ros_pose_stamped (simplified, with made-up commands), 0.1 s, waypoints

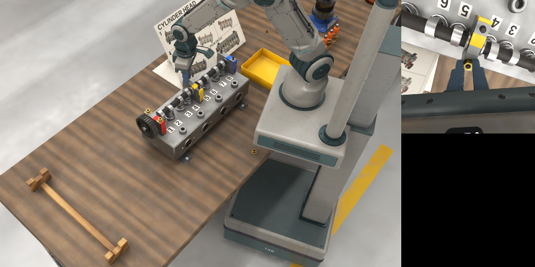R 468 91 201, -1 0 -100, -9 100 0, 13. Base. Camera 25 1101 1312, 22 -57 -80, -93 -36 0
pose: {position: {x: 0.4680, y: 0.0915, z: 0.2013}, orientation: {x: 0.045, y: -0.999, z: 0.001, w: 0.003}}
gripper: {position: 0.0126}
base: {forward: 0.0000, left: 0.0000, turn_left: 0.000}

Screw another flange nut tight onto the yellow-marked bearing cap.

pose: {position: {x: 0.4672, y: 0.0915, z: 0.2014}, orientation: {x: 0.045, y: -0.999, z: 0.003, w: 0.007}}
gripper: {position: 0.0226}
base: {forward: 0.0001, left: 0.0000, turn_left: 0.000}
